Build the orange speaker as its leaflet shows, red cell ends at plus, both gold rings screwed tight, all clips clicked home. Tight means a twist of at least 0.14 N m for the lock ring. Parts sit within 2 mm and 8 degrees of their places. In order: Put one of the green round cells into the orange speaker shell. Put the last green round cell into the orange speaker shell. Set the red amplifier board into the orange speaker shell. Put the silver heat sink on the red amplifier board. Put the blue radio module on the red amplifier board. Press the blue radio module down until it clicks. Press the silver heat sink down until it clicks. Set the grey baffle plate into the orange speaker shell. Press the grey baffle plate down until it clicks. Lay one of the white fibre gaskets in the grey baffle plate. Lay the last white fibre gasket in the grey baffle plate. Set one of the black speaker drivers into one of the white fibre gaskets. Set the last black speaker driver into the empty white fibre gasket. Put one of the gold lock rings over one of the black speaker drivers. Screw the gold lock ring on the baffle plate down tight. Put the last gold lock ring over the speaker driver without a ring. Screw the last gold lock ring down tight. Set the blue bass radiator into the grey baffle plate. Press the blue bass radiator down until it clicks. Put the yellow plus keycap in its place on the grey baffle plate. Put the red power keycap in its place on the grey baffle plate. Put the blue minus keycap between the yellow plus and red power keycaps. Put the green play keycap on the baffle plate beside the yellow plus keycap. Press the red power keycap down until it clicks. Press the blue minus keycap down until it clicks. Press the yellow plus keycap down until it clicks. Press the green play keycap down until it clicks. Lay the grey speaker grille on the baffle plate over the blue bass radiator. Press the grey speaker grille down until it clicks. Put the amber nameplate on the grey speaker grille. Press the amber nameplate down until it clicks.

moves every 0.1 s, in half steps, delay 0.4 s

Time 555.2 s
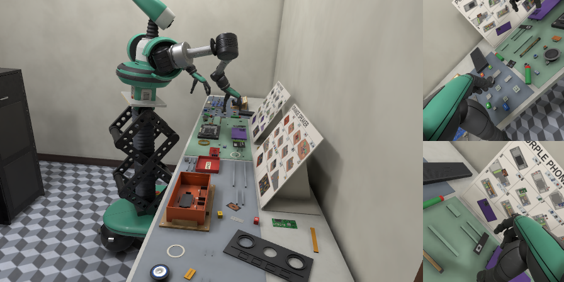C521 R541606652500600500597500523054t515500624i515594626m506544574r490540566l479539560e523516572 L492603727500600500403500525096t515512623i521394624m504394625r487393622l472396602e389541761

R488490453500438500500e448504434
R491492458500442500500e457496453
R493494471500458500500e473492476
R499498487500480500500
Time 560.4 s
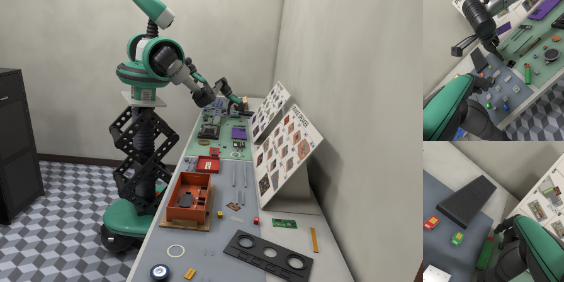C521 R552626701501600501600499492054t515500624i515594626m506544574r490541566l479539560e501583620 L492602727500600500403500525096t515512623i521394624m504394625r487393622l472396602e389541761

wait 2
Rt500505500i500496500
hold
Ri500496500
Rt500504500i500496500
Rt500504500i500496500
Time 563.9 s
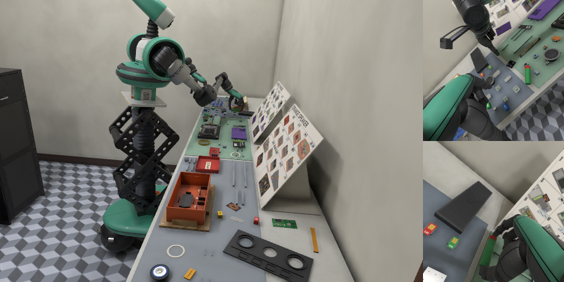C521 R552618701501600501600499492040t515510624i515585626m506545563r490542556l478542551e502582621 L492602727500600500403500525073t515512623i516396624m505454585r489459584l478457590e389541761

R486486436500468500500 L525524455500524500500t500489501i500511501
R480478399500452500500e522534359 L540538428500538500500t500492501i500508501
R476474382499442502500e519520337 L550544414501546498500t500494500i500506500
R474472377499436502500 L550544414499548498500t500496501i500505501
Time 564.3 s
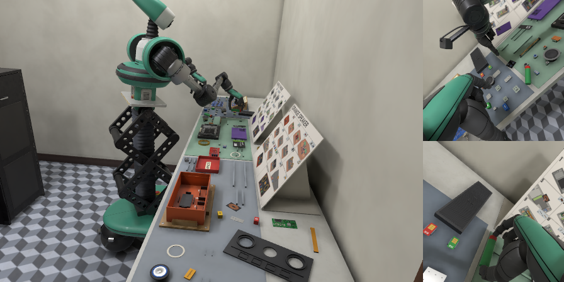C521 R552618701501600501600499492040t515510624i515585626m506545563r490542556l478542551e502582621 L492603727500600500403500526072t515512623i516395624m506456575r490460567l479462563e389541761

R472472376499434502500 L544542423499544498500t500489501i500512501m500500497r500499498l500499498
R472470376499436502500 L536534435499536498500t500499500i499500500m500500499r500499500l500499500
R472470376499436502500 L529526448499528498500m500500501r500500501l500500501
R473470379499436502500 L520518466500518500500m500500502
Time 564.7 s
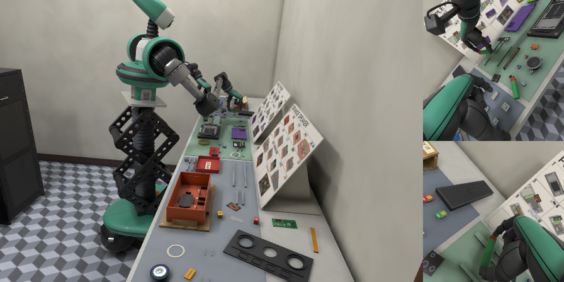C521 R547613680501600502596498528040t515510624i515584626m506545563r490542556l478542551e506587596 L500611712500600500415500552057t515502624i516405625m506456575r490460566l479461559e402549762

R474472383498438501500 L509508484500508500500m500500501
R476474398499446502500
R479478416499456502500
R487484442499470502500
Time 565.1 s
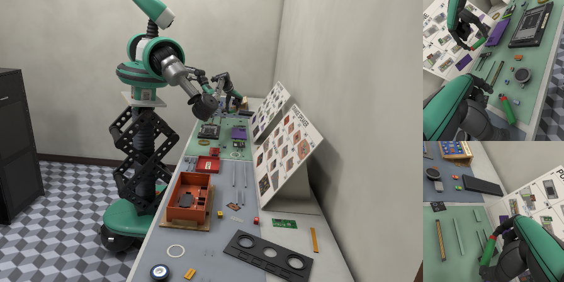C521 R541607655501600502573498568040t515510624i515584626m506545563r490542556l478542551e503581560 L507618699501600499430501571052t515499625i515407626m506456574r490460566l479461560e417558759

R497492474499486502500
R502496494
hold
hold
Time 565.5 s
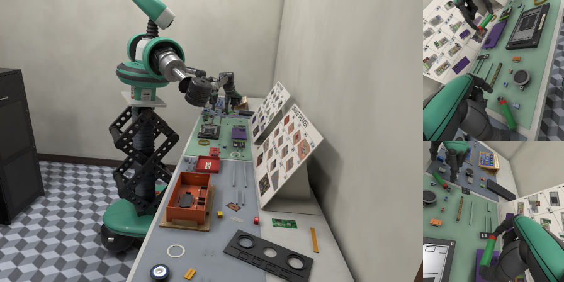C521 R537603636501600501547499588040t515510624i515584626m506545563r490542556l478542551e496559535 L508618698501600499431501573054t515500624i515406625m506456575r490460566l479461560e419559758

L498512501t500499500i501501500
L497528503t500490501i501510501m500500498r500500499l500500499
L497534503500502500500t500498500i500502500m500500499r499500500
L498532501t500492500i500508500r500500499
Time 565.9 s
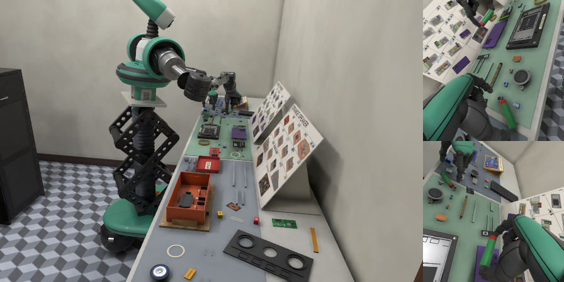C521 R536602633500600501542499591040t515510624i515584626m506545563r490542556l478542551e495554532 L508618698501600499431501573054t515500624i515406625m506456575r490460566l479461560e419559758

L500524500t500503499i500497499m500500501r500499500
L498518499e502500501
L497510503t500504500r500500501
L496502507
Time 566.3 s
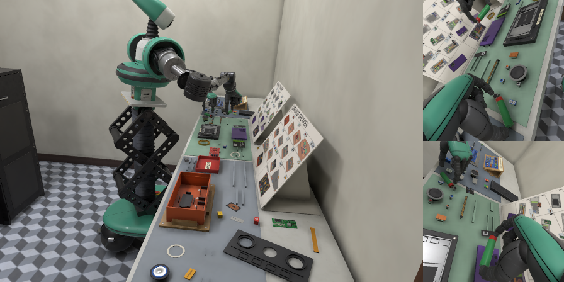C521 R536602633500600501542499591040t515510624i515584626m506545563r490542556l478542551e495554532 L508624699501600499432501573047t515495625i515412626m506456573r490460566l479461559e419561758

L494498509
L492500508
L492500508
L492502506
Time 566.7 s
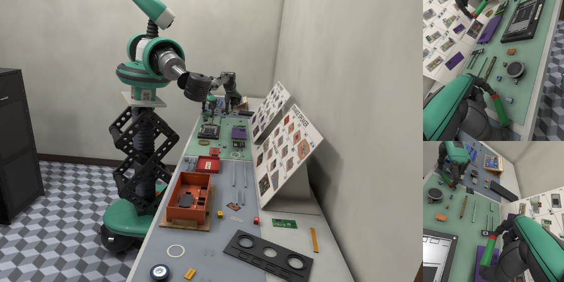C521 R536602633500600501542499591040t515510624i515584626m506545563r490542556l478542551e495554532 L507627699501600499432501573049t515497624i515410625m506456574r490459566l479461559e419561758

L495504505
L495506503
L497508503
R500500500 L498510501i500501501
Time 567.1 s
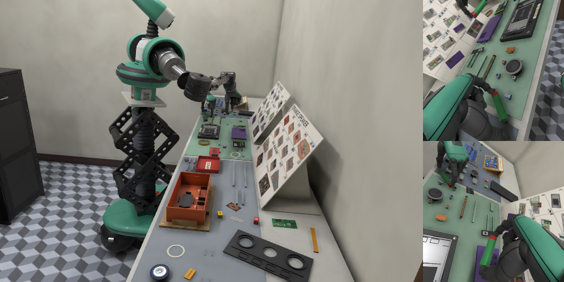C521 R536602633500600501542499591040t515510624i515584626m506545563r490542556l478542551e495554532 L506627701501600499432501573050t515497625i515409625m506456574r490460566l479461559e417561758

L498512501
L498512501i500503501
hold
Li500504501
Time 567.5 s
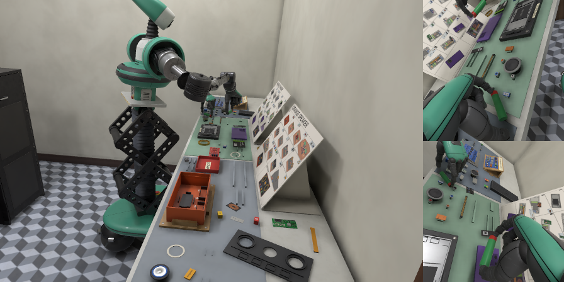C521 R536602633500600501542499591040t515510624i515584626m506545563r490542556l478542551e495554532 L505628701502600499432502573051t515497625i515408625m506456574r490460566l479461559e416560758

Li500504501
Li500505501
L498510501
L501490498i501505501
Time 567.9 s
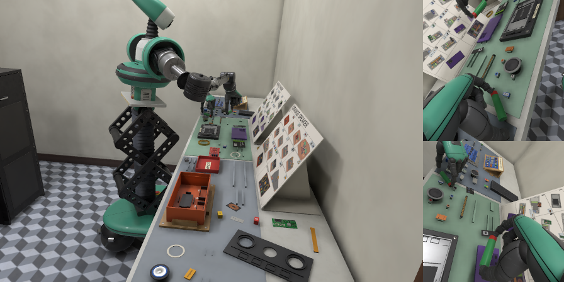C521 R536602633500600501542499591040t515510624i515584626m506545563r490542556l478542551e495554532 L505628701503600498432503573051t515497625i515407625m506456574r490460566l479461559e416561758

L506462493
L514448487
Rt502509500i500492499r500501500 L517452484i500498500
L512472487i500497499
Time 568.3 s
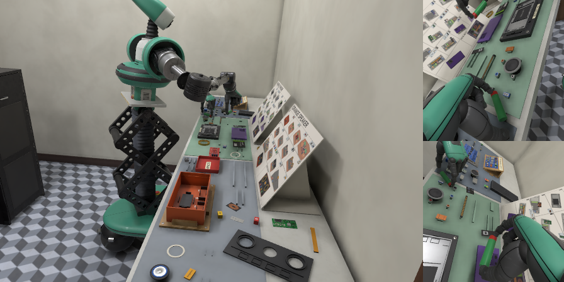C521 R536602633500600501542499591040t515510624i515584626m506545563r490542556l478542551e495554532 L505628701502600498432503573050t515497625i514408625m506456574r490460566l479461559e416561758

L505490495500498500500
hold
Rt499508500 L498500499
hold
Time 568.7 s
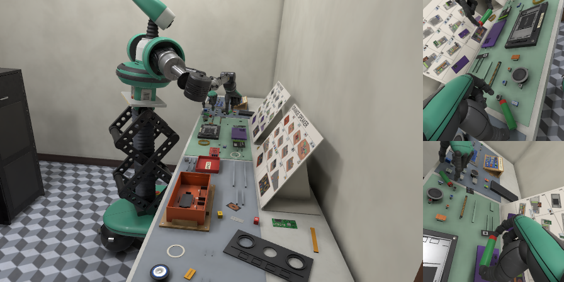C521 R536602633500600501542499591040t516510624i515584625m506545563r490543556l478542551e495554532 L508619699501600499432502573049t515497625i515411626m506456574r490460566l479461559e419559759

Lt500502500i500498500
Lt500503500i500497500
L500500500500502500500
hold
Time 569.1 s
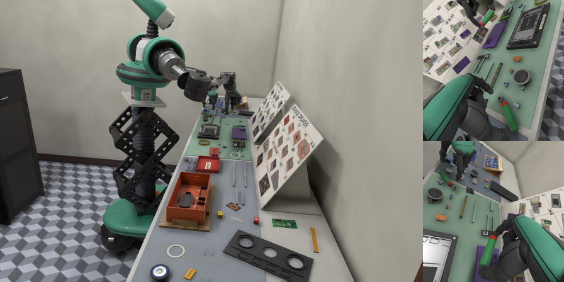C521 R536602633500600501542499591040t516510625i515585625m506545563r490543556l478542551e495554532 L508618698501600499431502572050t515498625i515409625m506456574r490460566l479461559e419559759

hold
L498500501500472500500t500499500i500502500
L495500505502442501500t500494500i500508500
L493500504502428501500t500489500i500513500
L495500503500428500500t500489500i500512500
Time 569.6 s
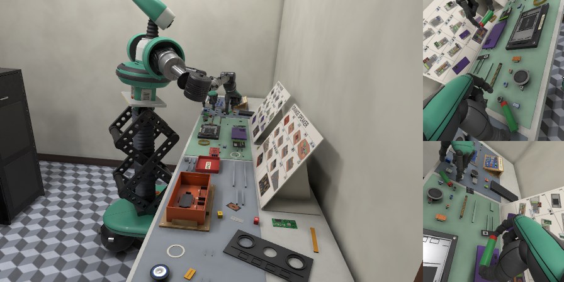C521 R536602633500600501542499591040t516510625i515585625m506545563r490543556l478542551e495554532 L508618698501600499432502573054t515500625i515407625m506456574r490460566l479461559e419559759

L496500505500428500500t500490500i500512500
L498500506501428498500t500490500i500512500
L499500504501428498500t500491500i500511500
L497500503502428501500t500491500i500505500
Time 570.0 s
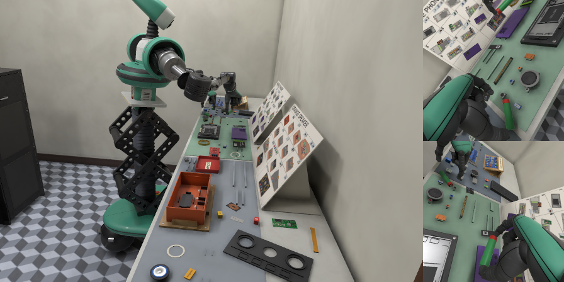C521 R536602633500600501542499591040t516510625i515585625m506545563r490543556l478542551e495554532 L507618699501600500412501547045t515495625i515414625m506456574r490460566l479461559e416559759

L495500503502428501500t500498500i500501500e538536475
L495502503502428501500t501488498i502514497m500500499r500500498
L497502503502428501500t500499500i500502500m500500501r500500499
L497502503502432501500t500495499i500504499m500500501
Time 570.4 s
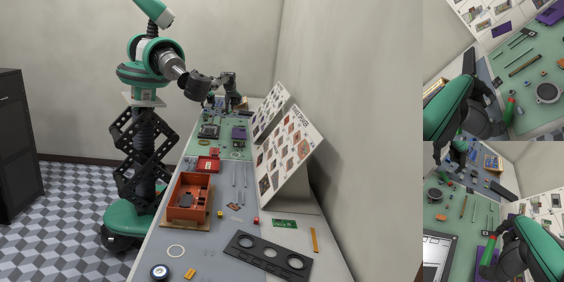C521 R536602633500600501542499591040t516510625i515585625m506545563r490543556l478542551e495554532 L507618700502600500400502497025t515483625i515429625m506456574r490460566l479461559e416565757

L498500501502456501500t499501500i498494501m500500501r500500501
Ll500500501
Rt499508499
Li500499500
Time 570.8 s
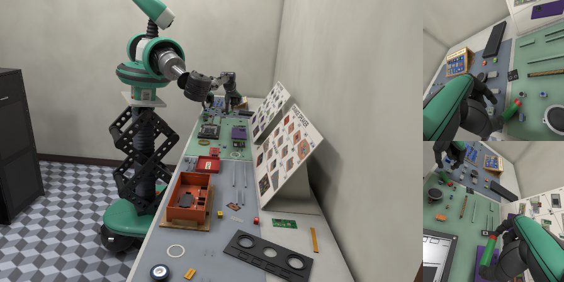C521 R536602633500600501542499591040t516510625i515585625m506545563r490543556l478542551e495554532 L506618701502600501415502448012t516474624i516438624m506457574r490460565l479461559e424573751

L498506499
L498528499499500502500
L501552498e495508495
L501556498
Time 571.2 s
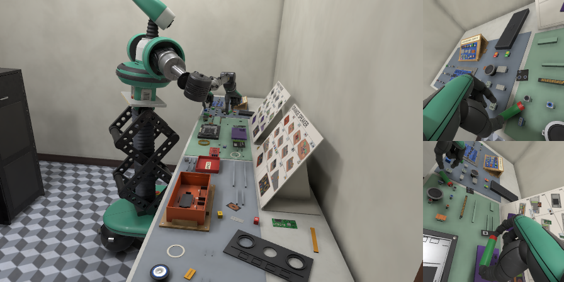C521 R536602633500600501542499591040t516510625i515585625m506545563r490543556l478542551e495554532 L506618701502600501427502432015t515474624i515433625m506456575r490460566l478461560e428577747

L500544500
L500524500
L500508500
hold
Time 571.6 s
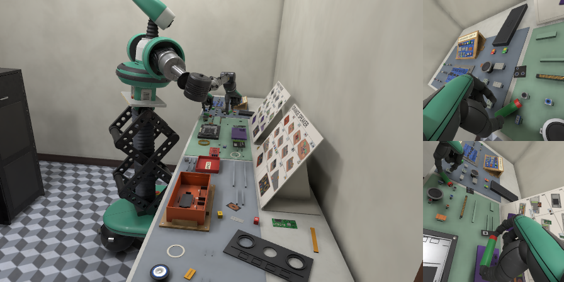C521 R536602633500600501542499591040t515510624i515585625m506545563r490543556l478542551e495554532 L506624701501600501426501432015t515475624i515433625m506456575r490460566l478461560e427578746

hold
Lt500496500i500503500
hold
Li500503500
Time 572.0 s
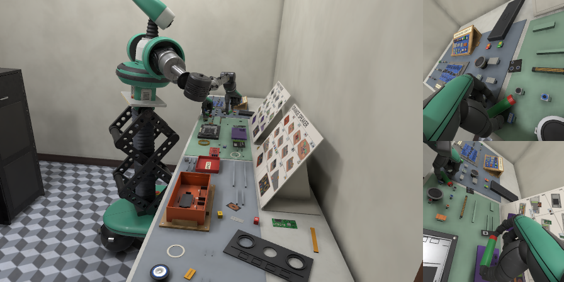C521 R536602633500600501542499591040t515510624i515585625m506545563r490543556l478542551e495554532 L506630701501600501426501432015t515475624i515433625m506456575r490460566l478461560e427579745

Lt500497500i500504500
Lt500497500
Li500504500
Lt500497500i500504500
Lt500499500i500501500
Lt501495499i501505499m500500498r500500498l501500498
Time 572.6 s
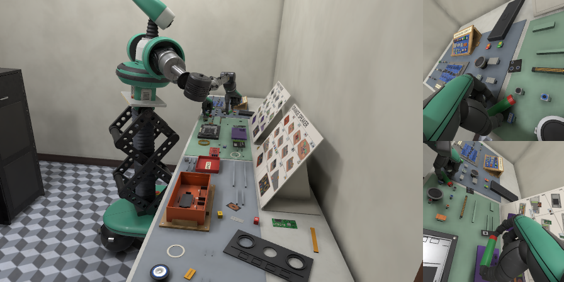C521 R536602633500600501542499591040t515510624i515585625m506545563r490543556l478542551e495554532 L506630701501600501426502432009t515471624i515436625m506457575r490460566l478461560e426579745

Lt501491497i502509497m500500497r500500497l501500497
L498496499t501490497i502510496m500500497
L498490499t501489497i502511496m500500497r500500497l501500497
L500478500m500500497r500500497
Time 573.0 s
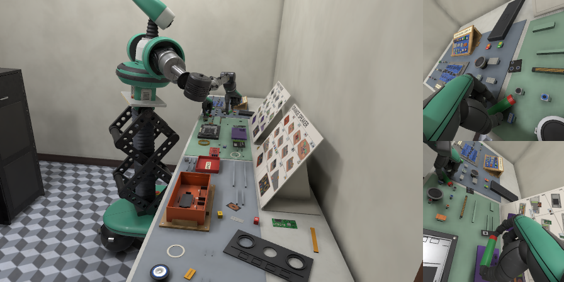C521 R536602633500600501542499591040t515510624i515585625m506545563r490543556l478542551e495554532 L506630701501600501426502432007t515469624i515438626m506457575r490460566l478461560e426579745

L500464500i501510497m500500497l501500497
L500456500m500500497r500500497
L500454500
L500464500m500500497r500500497l500499498
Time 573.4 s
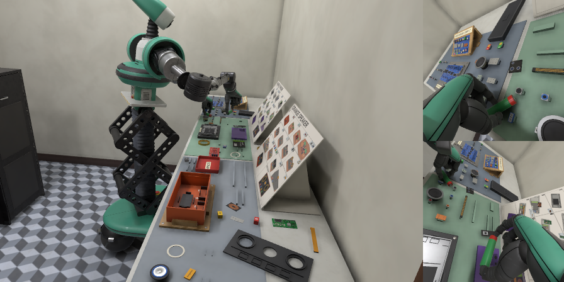C521 R536602633500600501542499591040t515510624i515585625m506545563r490543556l478542551e495554532 L505629701501600501426501432005t515468624i516440625m506456571r490460563l479461556e426579746

hold
Rt501508500 L500496500m500500497r499499498
Lm500500497l500499499
hold
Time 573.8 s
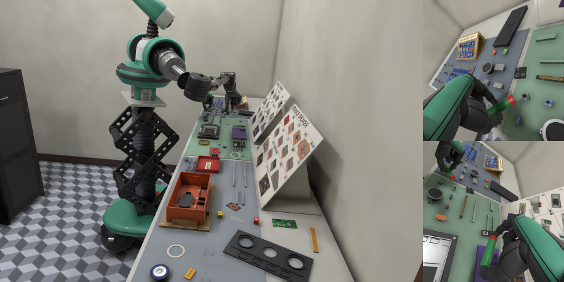C521 R536602633500600501542499591040t515510624i515585625m506545563r490543556l478542551e495554532 L506620701501600501426502432005t515468624i516440625m506456568r491460560l480461554e428577746

L504500501500482500500
L512502503500450500500m500499499r500499499l500499499e542520466
L516504502500436500500
L514502502502444501500e546518461
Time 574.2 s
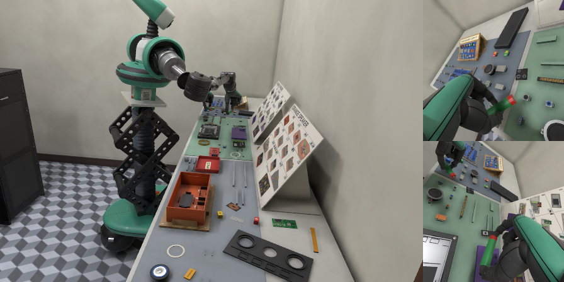C521 R536602633500600501542499591040t515510624i515584625m506545563r490543556l478542551e495554532 L506619701501600501426502432005t515468624i516440625m507456564r490460558l479460552e428577747

L511504499500456500500r500498499e558466493
L508502500500460500500e570422517
L509506506502460501500e565422512
L509520506502460501500e549454495
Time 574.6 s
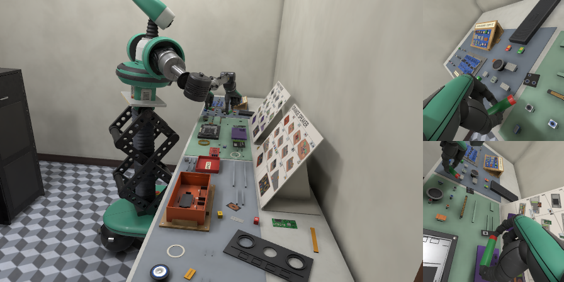C521 R536602633500600501542499591040t515510624i515584625m506545563r490543556l478542551e495554532 L508619701500600501453501412006t515468624i516440625m507455563r490459557l478458551e435580741

L507524504500466500500e533480486
L504516501e515494492
L500504500500494500500
hold
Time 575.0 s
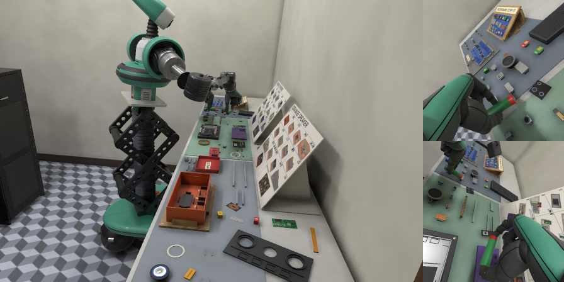C521 R536602633500600501542499591040t515510624i515584625m506545563r490543556l478542551e495554532 L509621702500600502477502403006t515468624i516440625m507455563r490457556l478458551e447570741

L500498500
L500504500
L501518498498502499500e506492502
L501528498e508488502
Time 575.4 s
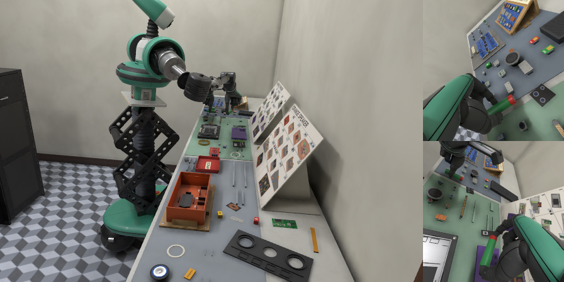C521 R536602633500600501542499591040t515510624i515584625m506545563r490543556l478542551e495554532 L510624702500600502492502400006t515468624i516440625m507455563r490457556l478458551e451568739

L502526501
L502516501
L498508499
hold
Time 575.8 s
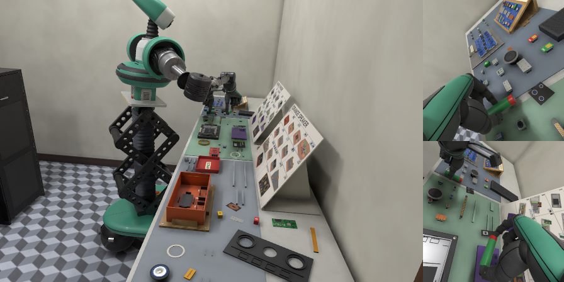C521 R536602633500600501542499591040t515510624i515584625m506545563r490543556l478542551e495554532 L511627702500600502492502400006t515468624i516440625m507455563r490457556l478458551e452567739

L500500500
hold
hold
Lt501493498i501506498
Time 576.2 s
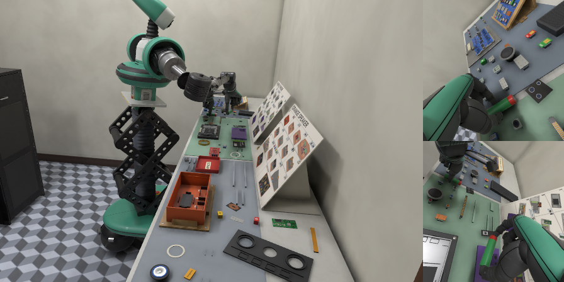C521 R536602633500600501542499591040t515510624i515584625m506545563r490543556l478542551e495554532 L511630702500600501491501400006t515468624i516440625m507455563r490457556l478458551e452567738

Lt500499500i500501500
Lt500501500i500499500
Lt500502500i500499500
Lt500502500i500498500
Lt500503500i500498500
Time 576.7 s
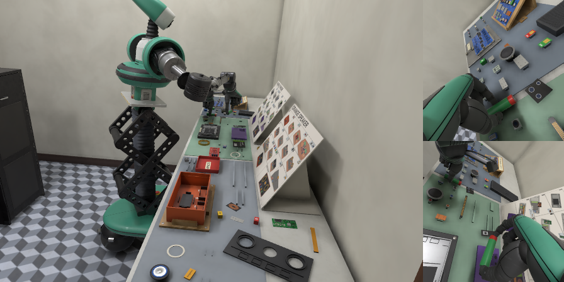C521 R536602633500600501542499591040t515510624i515584625m506545563r490543556l478542551e495554532 L511630702500600501491501400006t515468624i516439625m507455563r490457556l478458551e452567738

Lt500503500i500497500
hold
hold
Lt500501500i500498500m500501505r500500503l500502504
